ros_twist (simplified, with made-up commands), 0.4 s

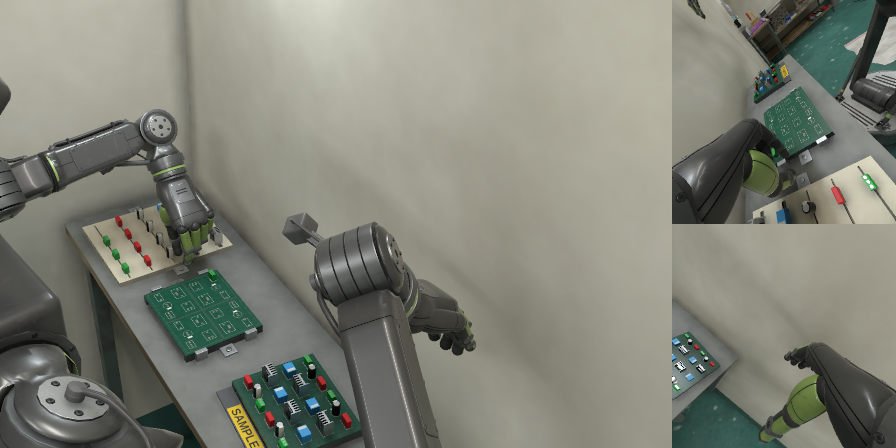R 411 -269 309, 0 0 -100, 100 0 0, 96, tips 15 -12 123, 21 106 124, 4 106 125, -13 107 122, -28 104 102. L 492 310 53, -1 -2 -100, 9 100 -2, 8, tips 15 -30 124, 16 -63 125, 7 -44 68, -10 -41 60, -22 -41 54. Base. Camera -88 -646 940, 57 57 -59, 73 -68 6

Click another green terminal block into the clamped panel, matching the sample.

right_twist: {linear: {x: 0.000, y: 0.001, z: 0.000}, angular: {x: 0.00, y: 0.00, z: 0.00}}
right_gripper: {position: 0.096}
right_thumb: {thumb_x: 0.000, thumb_y: 0.000, thumb_z: 0.000}
right_index: {index_x: 0.000, index_y: 0.000, index_z: 0.000}
right_middle: {middle_x: 0.000, middle_y: 0.000, middle_z: 0.000}
right_ring: {ring_x: 0.000, ring_y: 0.000, ring_z: 0.000}
right_little: {little_x: 0.000, little_y: 0.000, little_z: 0.000}
left_twist: {linear: {x: -0.121, y: 0.197, z: -0.003}, angular: {x: 0.03, y: -0.02, z: -0.02}}
left_gripper: {position: 0.012}
left_thumb: {thumb_x: 0.000, thumb_y: 0.006, thumb_z: 0.001}
left_index: {index_x: -0.001, index_y: -0.008, index_z: 0.000}
left_middle: {middle_x: -0.002, middle_y: 0.000, middle_z: 0.003}
left_ring: {ring_x: 0.000, ring_y: 0.000, ring_z: 0.003}
left_little: {little_x: -0.001, little_y: 0.001, little_z: 0.006}
cmd_vel: {linear: {x: 0.000, y: 0.000}, angular: {z: 0.000}}
